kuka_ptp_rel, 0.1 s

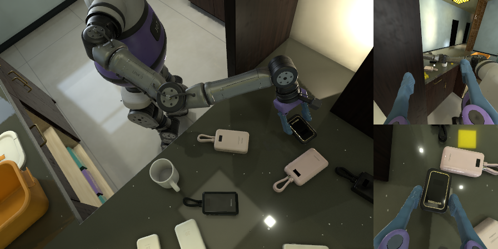R joints 71 37 -51 54 -140 86 64, 695 -483 73, 32 -32 -89, -82 -56 -10, 59. L joints 56 25 -7 123 -75 74 13, 368 90 413, 5 -100 -7, -96 -7 29, 100. Torso joints 289. Camera 493 -851 824, -19 44 -88, 98 6 -18

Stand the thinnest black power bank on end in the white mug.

R: PTP_REL {A1 0.99, A2 -0.24, A3 1.38, A4 -1.91, A5 1.67, A6 0.99, A7 0.67}
R: GRIP(47.7)
